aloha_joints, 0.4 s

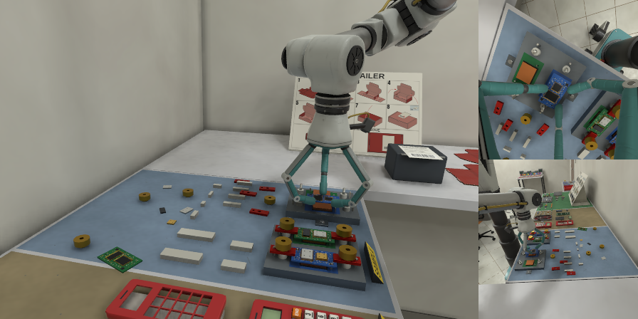R joints 26 72 -58 127 -124 82 144, 272 -289 11, -1 -8 -100, 1 100 -8, 38, tips 0 -28 168, 20 13 167, -21 13 167. Torso joints 492. Base. Camera 308 315 298, 21 -93 -30, -97 -22 2
[0.460, 1.250, -1.004, 2.220, -2.168, 1.434, 2.520, 0.22, 0.000, -0.028, 0.168, 0.020, 0.013, 0.167, -0.021, 0.013, 0.167, 0.492, 0.000, 0.000, 0.000]

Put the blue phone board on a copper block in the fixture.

[0.456, 1.246, -1.007, 2.212, -2.174, 1.429, 2.517, 0.13, 0.000, -0.023, 0.166, 0.019, 0.011, 0.166, -0.019, 0.011, 0.166, 0.492, 0.000, 0.000, 0.000]
